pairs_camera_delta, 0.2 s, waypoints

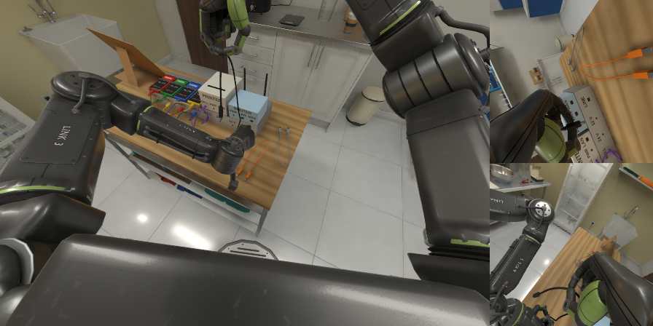R -45 -221 342, -8 68 73, -93 -31 19, 0, tips 18 38 106, 19 51 108, 7 45 64, -10 43 56, -22 42 51. L -37 -95 599, -45 -36 82, -89 23 -39, 0, tips 18 -34 106, 19 -55 108, 7 -43 67, -10 -40 60, -21 -40 54. Base. Head 7 57. Camera 605, 0 -54 -84

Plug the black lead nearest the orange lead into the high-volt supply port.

R: position x=+0 y=+0 z=+0 grip=+1 thumb thumb_x=+1 thumb_y=+5 thumb_z=-2 index index_x=+1 index_y=-5 index_z=-3 middle middle_x=+0 middle_y=+0 middle_z=-1 ring ring_x=+0 ring_y=+0 ring_z=+0 little little_x=+1 little_y=-1 little_z=+1 | L: grip=+6 thumb thumb_x=+0 thumb_y=+5 thumb_z=+1 index index_x=+0 index_y=-4 index_z=-1 middle middle_x=+0 middle_y=+0 middle_z=+1 ring ring_x=+0 ring_y=+0 ring_z=+1 little little_x=+0 little_y=+0 little_z=+1 | base forward=+0 left=+0 turn_left=+0.0
